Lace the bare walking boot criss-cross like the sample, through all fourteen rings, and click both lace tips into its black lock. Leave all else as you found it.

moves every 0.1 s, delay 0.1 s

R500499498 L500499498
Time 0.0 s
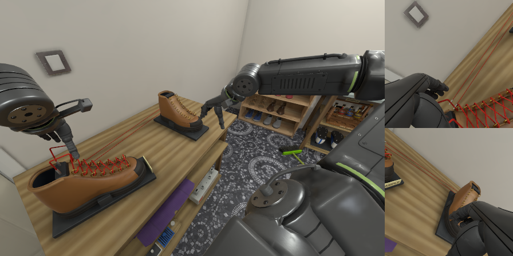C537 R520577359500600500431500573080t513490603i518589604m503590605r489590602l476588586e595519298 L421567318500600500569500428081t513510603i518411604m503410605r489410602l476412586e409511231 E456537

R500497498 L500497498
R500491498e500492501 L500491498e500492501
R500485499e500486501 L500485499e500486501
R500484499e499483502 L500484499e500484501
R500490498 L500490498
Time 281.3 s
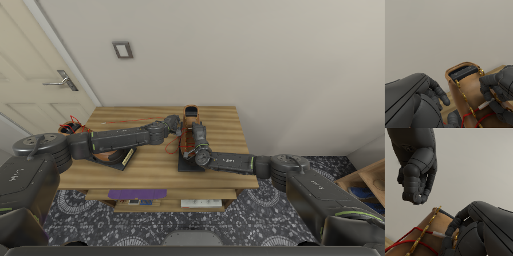C550 R503641367478556580503419558000t515531590i516543592m506537554r492535549l482534544e573601289 L486636366538588528500531405006t515474591i515447592m505464562r492466555l482467550e409580294 E500550

R505495494500507498500e499505496 L489488492499500496500
R506495494500508496500e499506494 L489485492498500497500
R506494494500508494500e499508492 L490481493497501498500
R506493494500509492500e498510491 L491478493495501499500
R506492493499509490500e498511490 L493473495492502501500
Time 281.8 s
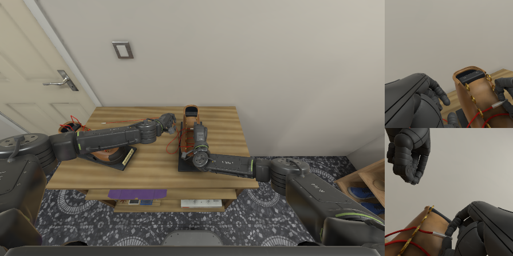C550 R506639365490557582506418557000t515531590i516543592m506537554r492535549l482534544e573603287 L481630363543587526501528404006t515474591i515447592m505464562r492466555l482467550e402576291 E500550

R507490493498509488500e498511490 L495469496489502503500
R510487494497508486500e501509490 L497467497487503505500
R513485495496507485500e505506491 L499468497487504505500
R517480498495503485500e513503491 L501470497487505504500
R521476501494498485500e521499491 L503472497488506502500
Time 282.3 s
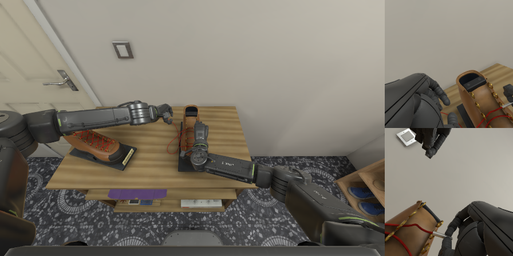C550 R511634363512560579496421561000t515531590i516543592m506537554r492535549l482534544e573607283 L479617361539592509496512401006t515474591i515447592m505464562r492466555l482467550e400561294 E500550

R527472506492493487500e533489496 L506476498489508499500
R530469509491489489500 L509481498491509496500
R534466512491487492500 L511486499492511493500
R537464513492487494500 L512489499493511491500
R541463513493490497500 L513491500494512490500
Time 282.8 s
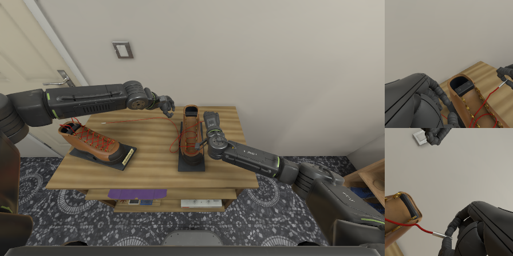C550 R523621366513568572474432569000t515531590i516543592m506537554r492535549l482534544e588601281 L482608360542590490482497402006t515474591i515447592m505464562r492466555l482467550e402550296 E500550

R545462513495492498500e541459498 L513492499495512490500
R548462514496494499500e539459494 L513492499495512489500
R550462514497495500500e536458492 L514492499494512489500
R549462514497495501500 L514492499494512489500
R549462514498495501500 L514493499494512489500
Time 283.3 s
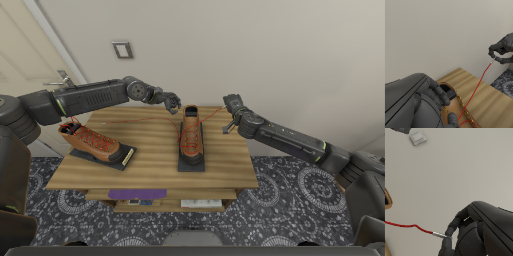C550 R544605372507573568465438570000t515531590i516543592m506537554r492535549l482534544e606583279 L488604360552581473464492407006t515474591i515447592m505464562r492466555l482467550e404554298 E500550

R550462515498495501500 L514493499495512489500
R550464514498495501500 L514492499495512489500
R551471513498496503500 L513492499495512489500
R553480512499496505500 L514492498495512489500
R555493511500496508500 L514493498494512489500
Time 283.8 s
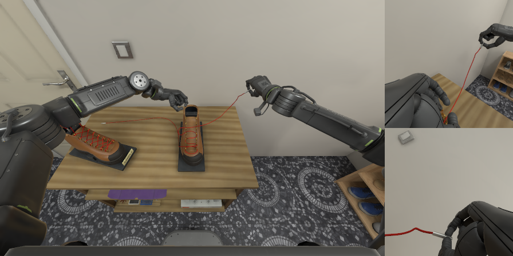C550 R566590379500575566461439569000t515531590i516543592m506537554r492535549l482534544e617567273 L495600360558568456446492416006t515474591i515447592m505464562r492466555l482467550e410563300 E500550

R557506510502497511500 L514493499494512489500
R556518509502497513500 L514493499494512489500
R553526508502498514500 L514493499495512489500
R547533506502498514500 L513493499495511490500
R541538505502498514500 L511494499495510491500
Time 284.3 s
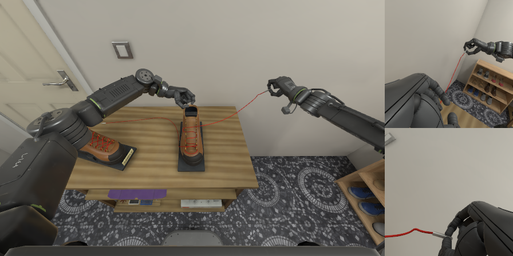C550 R590596384483572567469432566000t515531590i516543592m506537554r492535549l482534544e621564268 L501597359558554439430495429006t515474591i515447592m505464562r492466555l482467550e421569304 E500550

R534538504502498513500e486525513 L510494499496509492500
R528535503502499511500 L508495499497507493500
R519527502501500509500 L506496498497505495500
R512518501500500506500 L503497497498504496500
R505509499 L501498497
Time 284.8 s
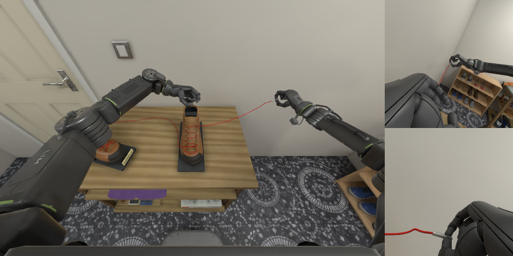C550 R604611385469566568481425564000t515531590i516543592m506537554r492535549l482534544e615573272 L505595359556544429422499438006t515474591i515447592m505464562r492466555l482467550e432571307 E500550

hold
hold
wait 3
R498498499 L498499498
R497498499 L497499498
hold
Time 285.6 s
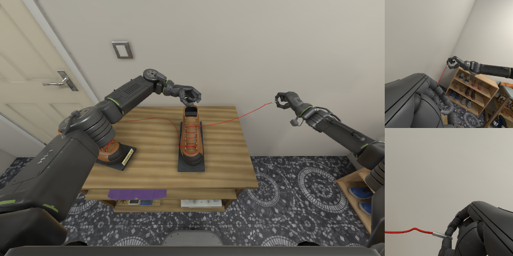C550 R605613385468566568482425564000t515531590i516543592m506537554r492535549l482534544e614575273 L506594359555543428421500439006t515474591i515447592m505464562r492466555l482467550e435571308 E500550

hold
hold
hold
hold
R486497496498500498500
R472495494496499495500
